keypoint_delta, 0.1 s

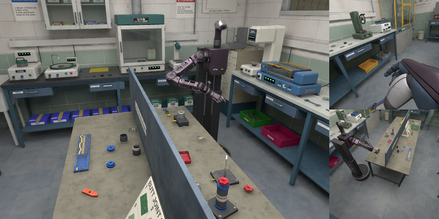R 448 661 1699, 61 66 43, 58 -1 -81, 46, tips 13 -1 105, 13 79 106, 5 37 62, -8 33 56, -18 32 50. Base. Camera 812, 0 40 92, 100 1 0

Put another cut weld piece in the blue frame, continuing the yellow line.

R500501498503499498498499505t500500500i500500500m500500499r500500500l500500499 B536504497
